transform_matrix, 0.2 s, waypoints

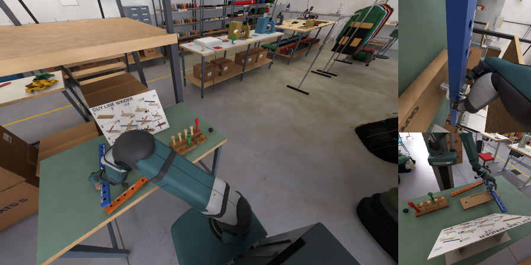R 552 470 76, 83 5 -56, -6 100 0, 30, tips 15 16 124, 15 77 126, 6 43 74. Base. Head -25 47. Camera 12 139 753, 62 -30 -73, -43 -90 0
matrix: -0.561 -0.060 0.826 0.552 -0.033 0.998 0.051 0.470 -0.827 0.001 -0.562 0.076; gripper: 0.030; thumb: 0.015 0.016 0.124; index: 0.015 0.077 0.126; middle: 0.006 0.043 0.074
base: 0.000 0.000 0.000
head: -0.444 0.815

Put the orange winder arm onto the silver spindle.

matrix: -0.606 -0.024 0.795 0.546 0.025 0.999 0.049 0.467 -0.795 0.049 -0.605 0.097; gripper: 0.029; index: 0.015 0.076 0.126; middle: 0.006 0.044 0.074
head: -0.442 0.815
